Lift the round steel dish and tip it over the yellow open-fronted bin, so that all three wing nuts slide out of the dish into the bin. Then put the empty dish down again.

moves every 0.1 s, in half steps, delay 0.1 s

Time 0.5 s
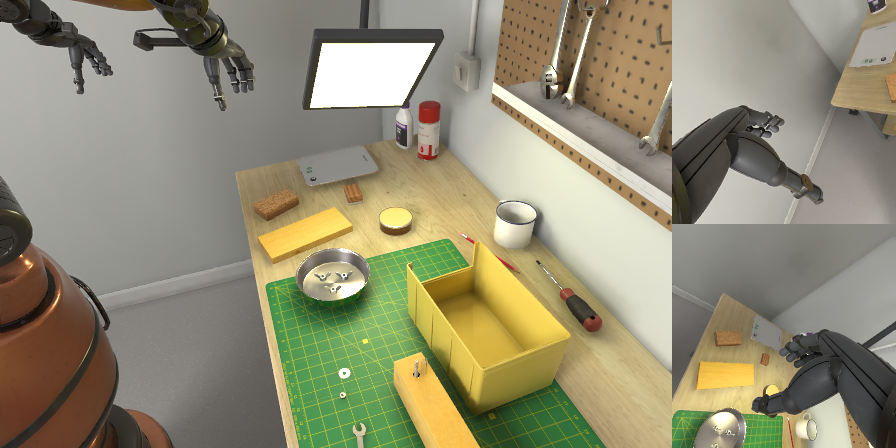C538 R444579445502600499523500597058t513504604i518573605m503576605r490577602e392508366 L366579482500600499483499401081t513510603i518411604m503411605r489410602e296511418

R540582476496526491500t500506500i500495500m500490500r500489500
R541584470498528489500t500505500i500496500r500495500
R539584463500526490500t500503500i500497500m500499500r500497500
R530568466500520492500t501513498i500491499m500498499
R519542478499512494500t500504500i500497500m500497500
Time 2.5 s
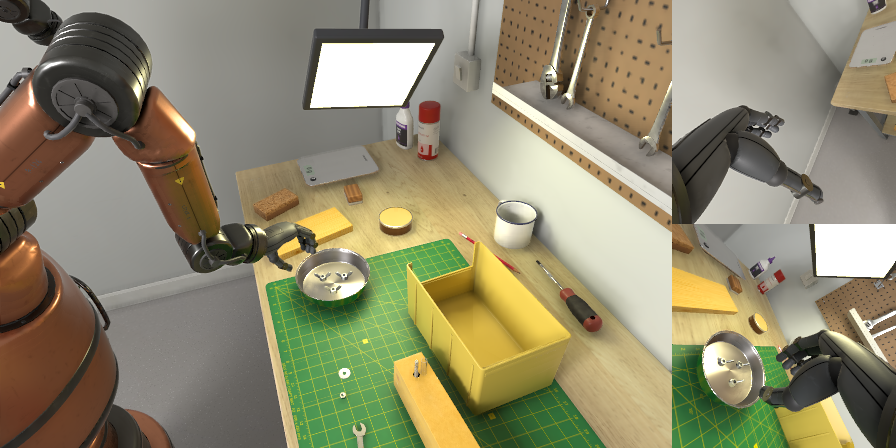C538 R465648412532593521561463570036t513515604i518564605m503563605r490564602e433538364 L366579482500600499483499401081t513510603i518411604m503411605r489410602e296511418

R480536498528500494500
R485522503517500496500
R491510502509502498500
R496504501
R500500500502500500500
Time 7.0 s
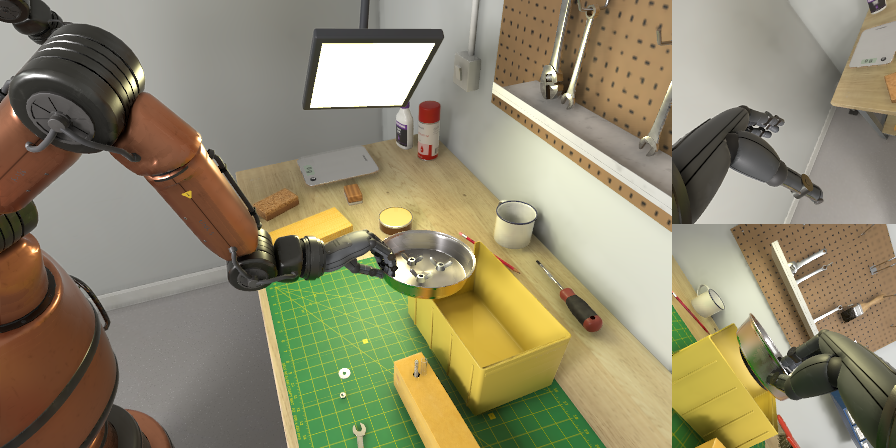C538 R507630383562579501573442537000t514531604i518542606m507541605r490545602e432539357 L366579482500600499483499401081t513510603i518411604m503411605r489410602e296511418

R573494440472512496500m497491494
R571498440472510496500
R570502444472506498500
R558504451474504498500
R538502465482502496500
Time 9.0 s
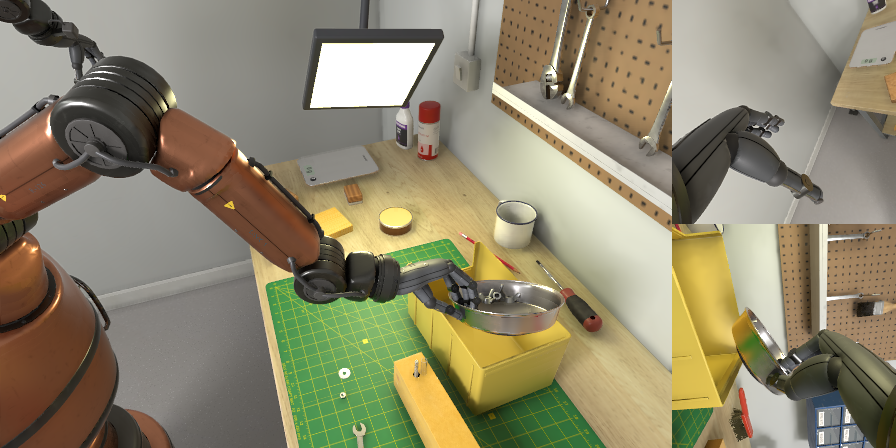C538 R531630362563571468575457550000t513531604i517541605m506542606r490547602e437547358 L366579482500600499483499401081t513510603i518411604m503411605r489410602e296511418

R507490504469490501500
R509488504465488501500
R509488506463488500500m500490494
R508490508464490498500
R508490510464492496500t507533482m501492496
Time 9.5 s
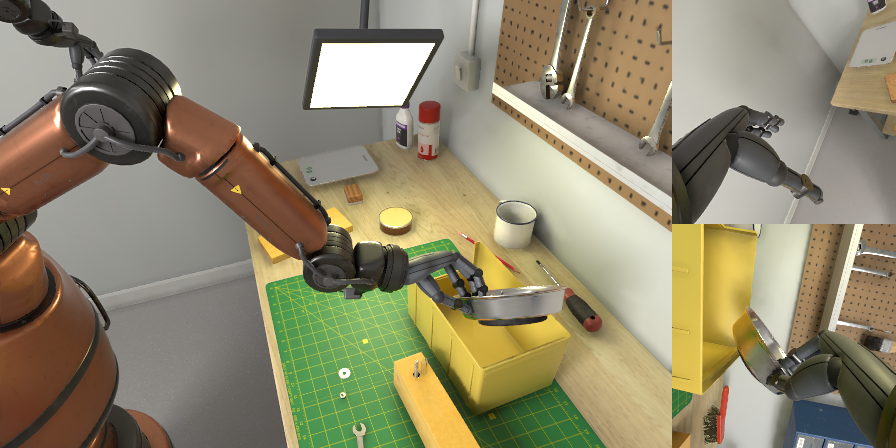C538 R534628362566560454569477568000t513531604i517541605m501542606r490547602e438546363 L366579482500600499483499401081t513510603i518411604m503411605r489410602e296511418

R506492510464492496500m502495497
R504492511464492494500
R503492513465492492500i499486493m502492495
R503492515463492490500e504508521
R500494516463492490500m501490495
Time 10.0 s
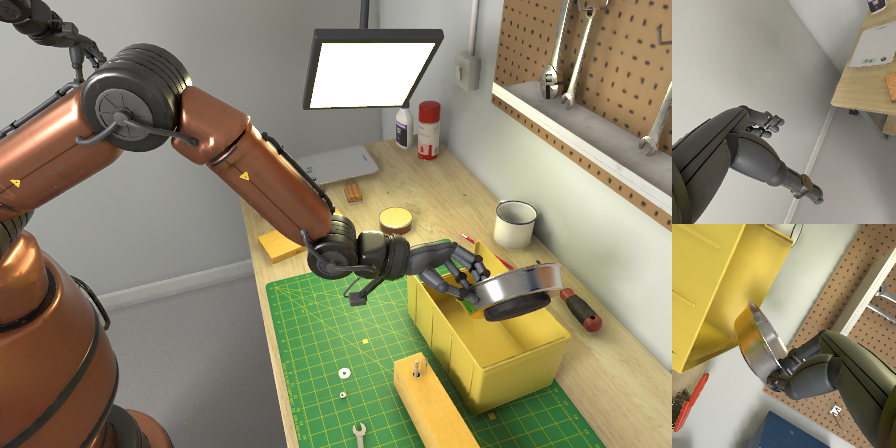C538 R536626365572539442563500578000t513532604i517541605m504543606r490548602e439547371 L366579482500600499483499401081t513510603i518411604m503411605r489410602e296511418

R499496516464492488500m500488493
R497496516465492484500 L498498500
R497498516467492484500m502490494
R494498517467492483500t506531482m500488493r501491496
R492498517467492481500
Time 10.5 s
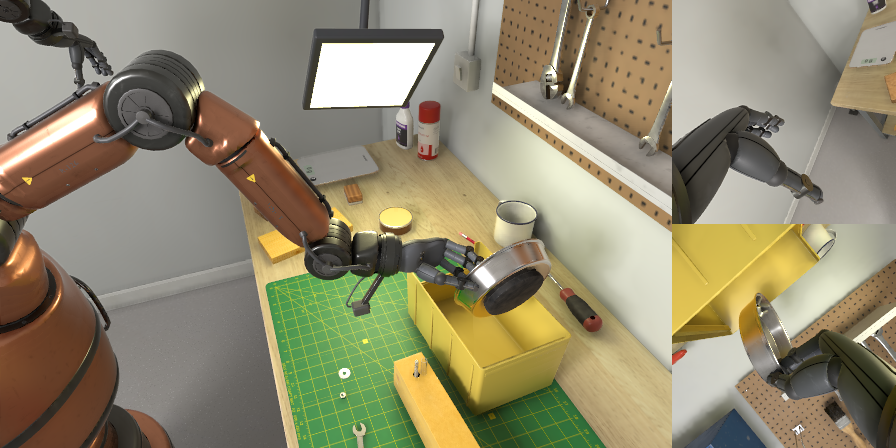C538 R536625370579510440558520579000t513532604i517541605m506543606r490548602e440551377 L366579482500600499483499401081t513510603i518411604m503411605r489410602e296512418

R491498514470494479500i499486494m498486492
R491498512474494480500m498485491
R492498510481494486500
R494498507488496489500i499488494m500489493
Rt507533482m501491495
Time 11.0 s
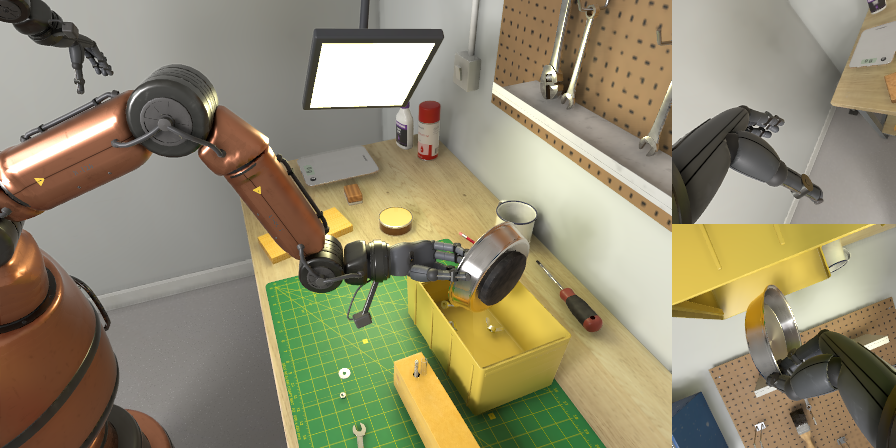C538 R534624373582483446557530577000t513531604i517540605m503542606r490546602e442557383 L366579482500600499483499401081t513510603i518411604m503411605r489410602e296512418

R498496500499500496500
hold
Ri499488495m500489494r500494497
hold
hold
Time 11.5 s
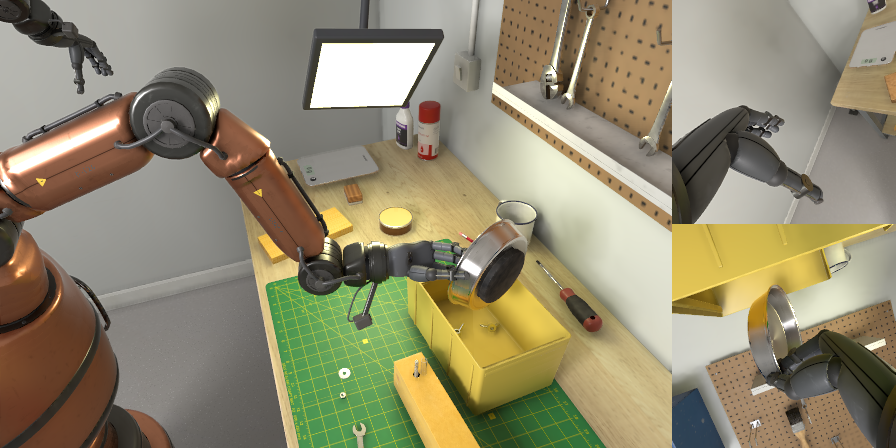C538 R534624374582481446557530576000t514531604i516541605m504543606r490546601e442558383 L366579482500600499483499401081t513510603i518411604m503411605r489410602e296512418

Ri500485493
R498494502504500501500
R493490503507498504500
R484486509515498507500i499488495
R472482514526498512500
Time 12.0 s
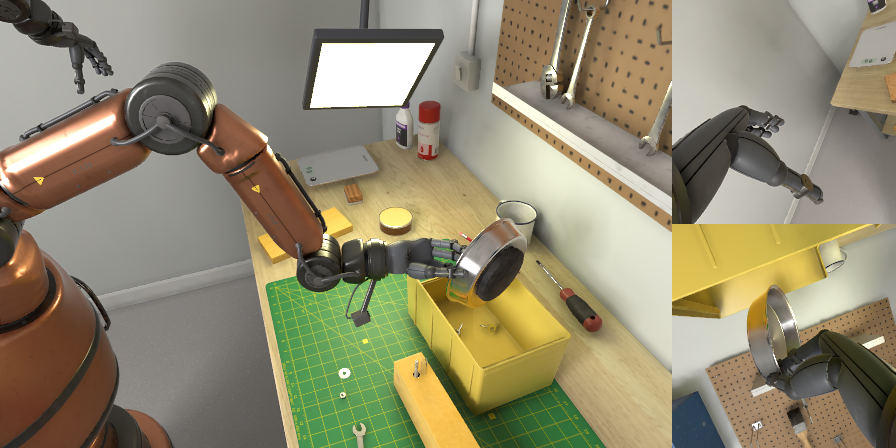C538 R533623374583485446556529578000t514531604i517540605m504542606r490546601e442556383 L366579482500600499483499401081t513510603i518411604m503411605r489410602e296512418

R462480522531498515500
R453482527533496516500i498490496
R448486530533496516500
R446490531531496515500
R443494535531496515500t506533481i500486493e475458482
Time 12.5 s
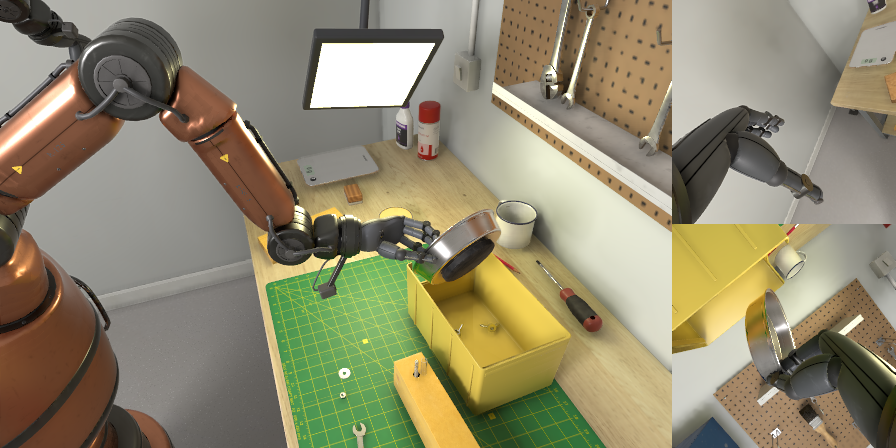C538 R522621381585514448550514586000t513531604i515541605m504543606r489546601e435542380 L366579482500600499483499401081t513510603i518411604m503411605r489410602e296512418

R441498536533496517500
R441502536533498517500
R438508538531498515500t506532482i499489495m500488492
R438512540531496515500
R440516538533496516500
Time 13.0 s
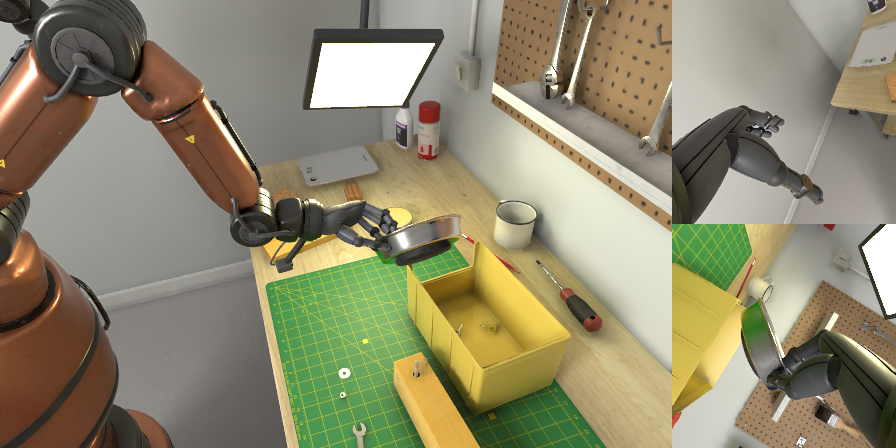C538 R505623392581542459547495588000t513533604i517542605m505543606r489547602e429533377 L366579482500600499483499401081t513510603i518411604m503411605r489410602e296511418

R441520536533496516500i499485494m500486491
R441524536531496515500
R443528535531496515500
R446532533531496515500t506531482i498486494m502489494
R448536530533496517500i498487494m502491495
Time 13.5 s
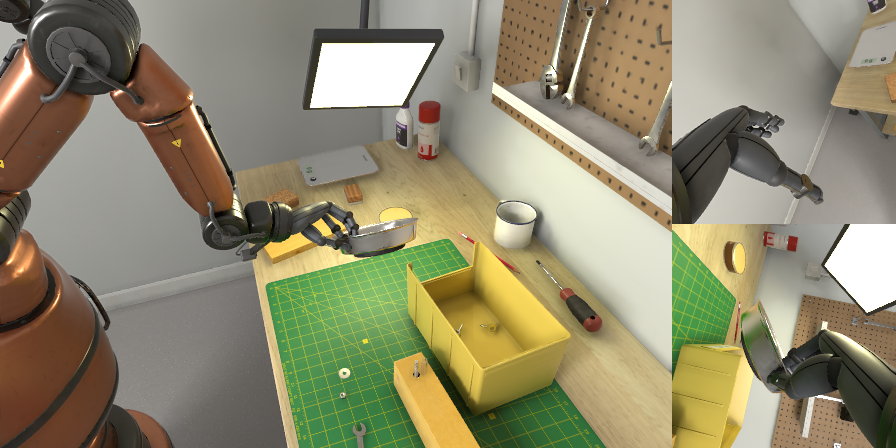C538 R489631402573564478546476586000t513532604i518542605m502543606r489546601e428532376 L366579482500600499483499401081t513510603i518411604m503411605r489410602e296511418

R450540530533496517500i498488495
R453542527531496515500i497490496e527538488
R458546525531496515500i496493497m502490494
R460550522533496517500
R464552523533496517500i497489495m501489493
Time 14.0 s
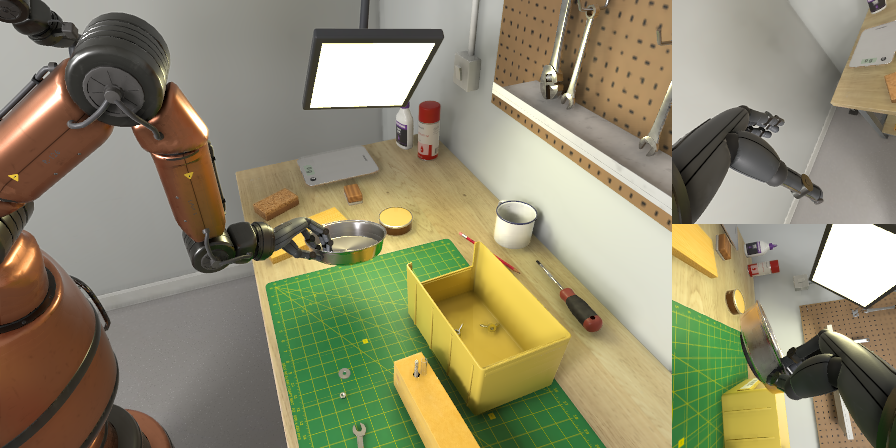C538 R476644411561579502549460578000t513532604i519542606m503543606r489546601e435540374 L366579482500600499483499401081t513510603i518411604m503411605r489410602e296512418

R469552520533496516500i498486494m501488493
R472554516533496516500m500487492
R475556513533498516500i497489495m499486491
R479558510533496516500i498487494m501489493
R482560508527496516500
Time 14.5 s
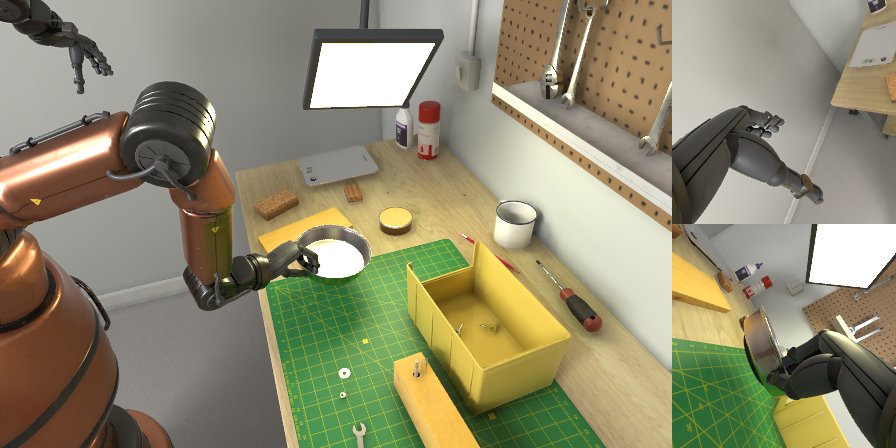C538 R468660417547583529554446565000t514532604i520543606m504542605r490544600e444559370 L366579482500600499483499401081t513510603i518411604m503411605r489410602e296512418

R486560507515498514500e514568483
R489554504504498509500i500480491m502492496r500499499
R494542501498498508500t504529483i501477489m502495497r500502502
R498530502499498506500
R498520500t503529483i498481491m502492495r500501501
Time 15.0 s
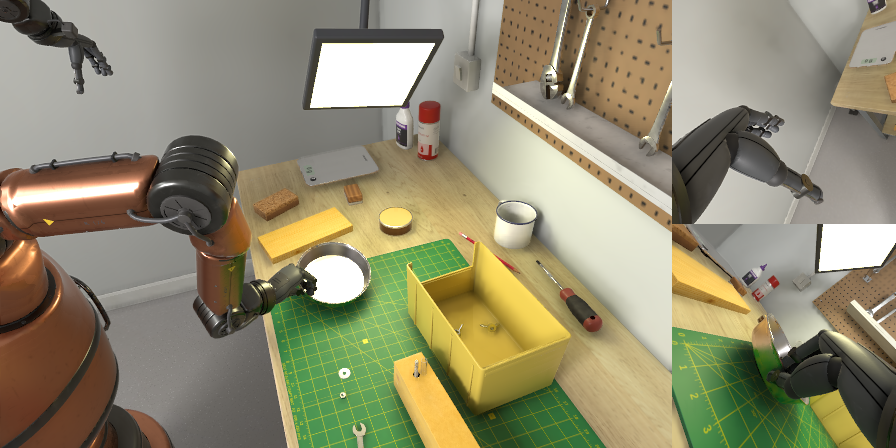C538 R465674418537585538559447561000t515534603i518544606m503541605r490542600e447575368 L366579482500600499483499401081t513510603i518411604m503411605r489410602e296512418

R500510498i498483492m501491495r500498499
Rt503529484i498484493m500488494r500496498
Rm499485491
R500504498t502529484i498483493m499487493
Ri499482492m500490495r501497499
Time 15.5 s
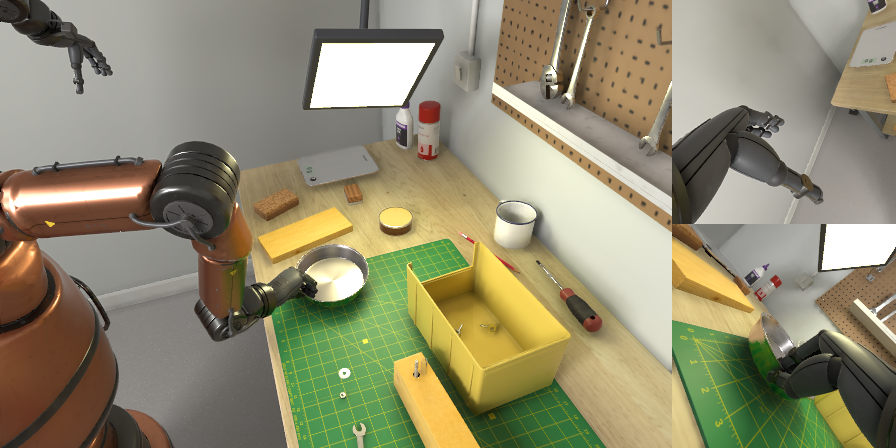C538 R465676419536585538559447562000t515534603i517544606m503541605r489542600e447577368 L365579482500600499483499401081t513510603i518411604m503411605r489410602e296512418

R502504498500500502500t501518492i500490496m501495497r501499500
R500502498t500502499i499500500m499500500r500501500
Rt500499499i499503500m499502500r499502500
R501502496t500497500i499505501m499503500r499504500
R499498496t500492500i500511500m500511501r500507500
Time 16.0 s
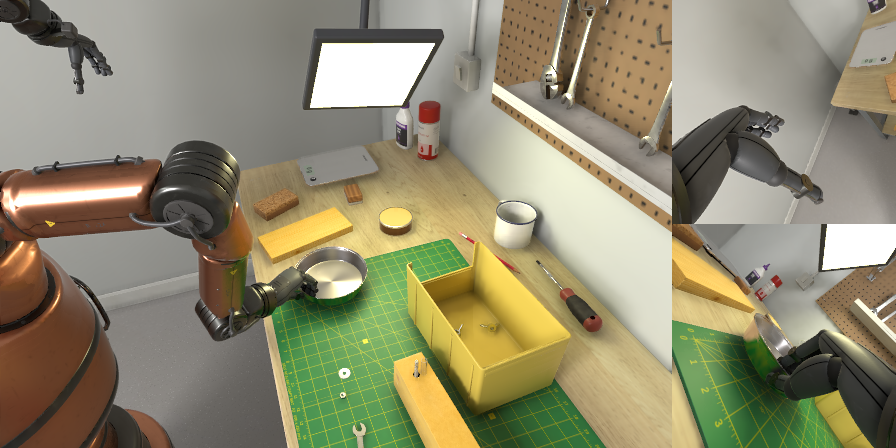C538 R465676419536585538559448562001t515531604i517545606m504544605r489545601e447577368 L365579482500600499483499401081t513510603i518411604m503411605r489410602e296512418

R497492495t499477500i499520499m500523500r499518501
R495480493t498481501i500520499m500523500r500524501
R490464490i500513499m500513499r500516501
R485452484t499496500m500505499r501507500
R480442479i501501500m500501500
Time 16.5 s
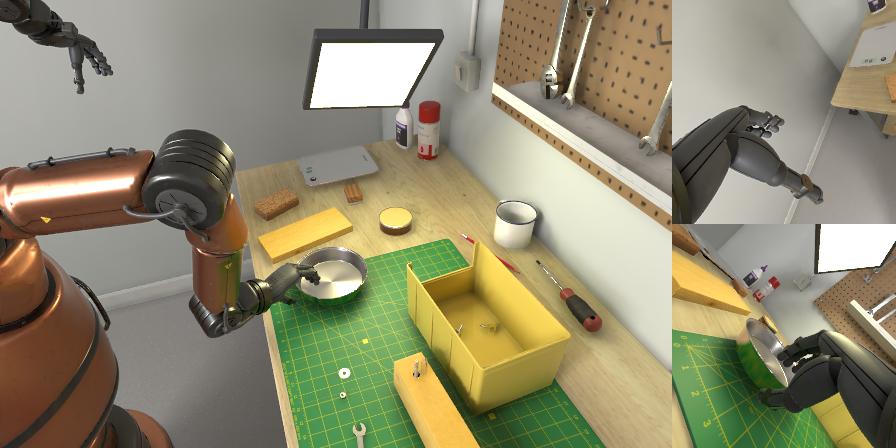C538 R463670417536585538559448562044t513511605i517567605m504567605r489569602e447573367 L366579482500600499483499401081t513510603i518411604m503411605r489410602e296512418

R477436476
R473436474
R470440469
R468444468
R473454472
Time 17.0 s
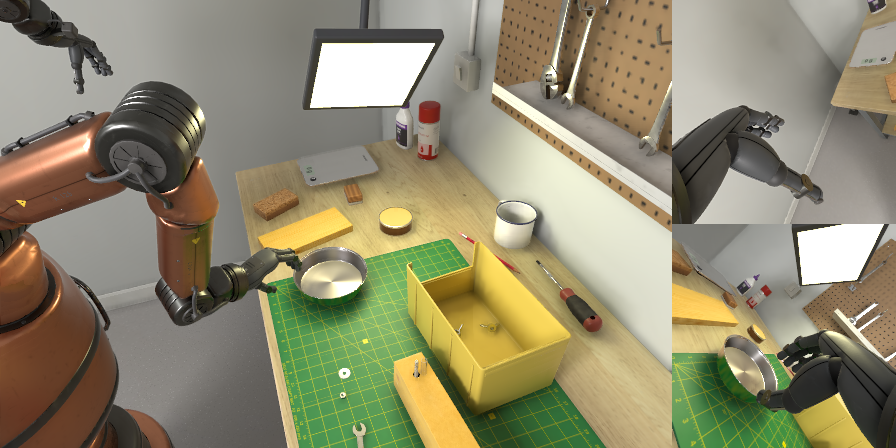C538 R456654409536586538559448562045t513511604i518568606m504568605r490569602e442556363 L366579482500600499483499401081t513510603i518411604m503411605r489410602e296512418

R480470479
R488484487
R495494495
hold
R500500500
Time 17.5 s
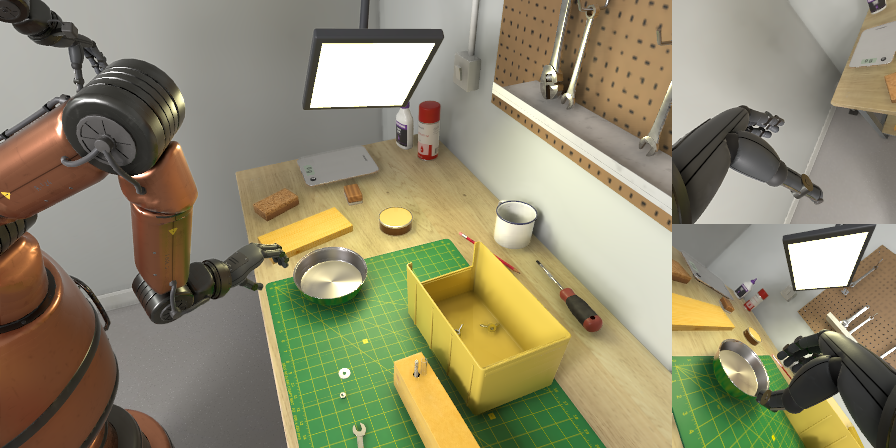C538 R452648405536585538559448562045t513511604i518568606m504568605r490569602e438548361 L366579482500600499483499401081t513510603i518411604m503411605r489410602e296512418

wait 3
R500502500
hold
R500500500
hold
hold
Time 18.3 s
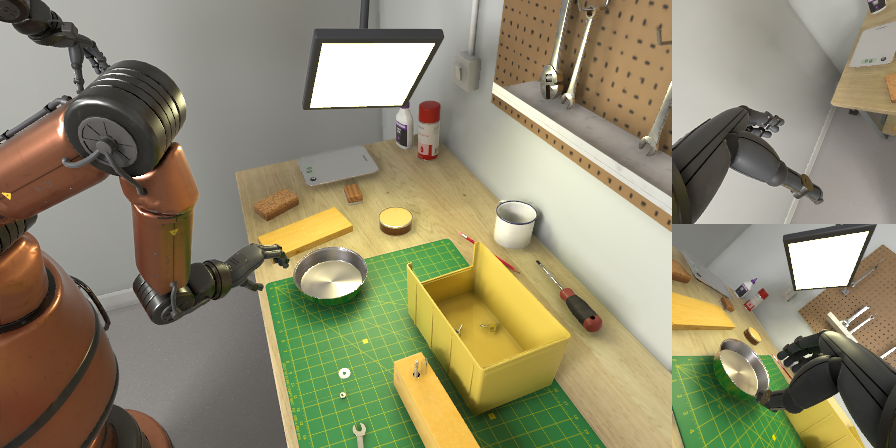C538 R452648405536585538559448562045t513511604i518568606m504568605r490569602e438549361 L366579482500600499483499401081t513510603i518411604m503411605r489410602e296512418

hold
hold
hold
hold
hold
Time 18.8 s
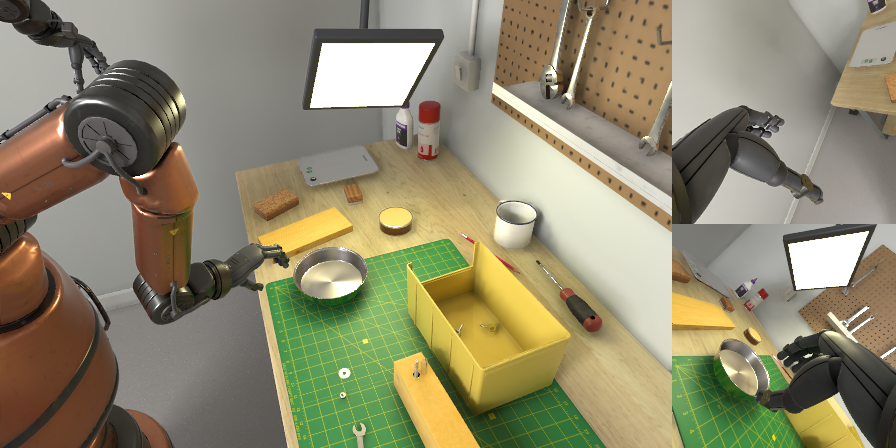C538 R452648405536585538559448562045t513511604i518568606m504568605r490569602e438549361 L366579482500600499483499401081t513510603i518411604m503411605r489410602e296512418

done
